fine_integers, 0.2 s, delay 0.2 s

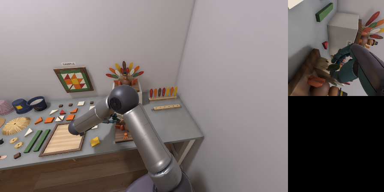R 519 157 95, -10 -82 -56, 99 -15 4, 17, tips 15 31 124, 24 63 125, 7 62 125, -10 41 63, -22 39 57. Base. Head -20 40. Camera 22 126 682, 72 -26 -64, -34 -94 0
51855,15719,9482,17783,14975,-9012,1709,1479,3054,12425,2395,6275,12523,688,6249,12507,-985,4058,6334,-2179,3900,5746,0,0,0,-3416,6971

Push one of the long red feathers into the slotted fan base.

53256,17095,13883,18246,15345,-8519,1902,1479,2954,12425,2395,6375,12523,588,6349,12507,-980,4060,6654,-2153,3889,5989,0,5,2,-3388,6985
